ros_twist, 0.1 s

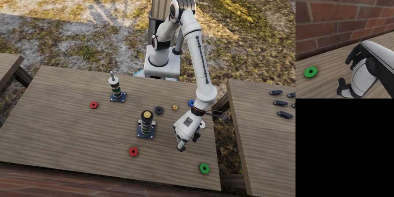R 746 209 93, 31 27 -91, 66 -75 0, 34, tips 22 28 161, 22 104 163, 9 62 105, -14 57 93, -30 55 85. Base. Camera 922 -24 853, -49 -2 -87, -11 99 4

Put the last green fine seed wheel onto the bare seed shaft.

twist: {linear: {x: 0.153, y: 0.165, z: -0.066}, angular: {x: 0.01, y: 0.03, z: 0.37}}
gripper: {position: 0.034}
thumb: {thumb_x: 0.000, thumb_y: 0.000, thumb_z: 0.000}
index: {index_x: 0.000, index_y: 0.000, index_z: 0.000}
middle: {middle_x: 0.000, middle_y: 0.000, middle_z: 0.000}
ring: {ring_x: 0.000, ring_y: 0.000, ring_z: 0.000}
little: {little_x: 0.000, little_y: 0.000, little_z: 0.000}
cmd_vel: {linear: {x: 0.000, y: 0.000}, angular: {z: 0.00}}
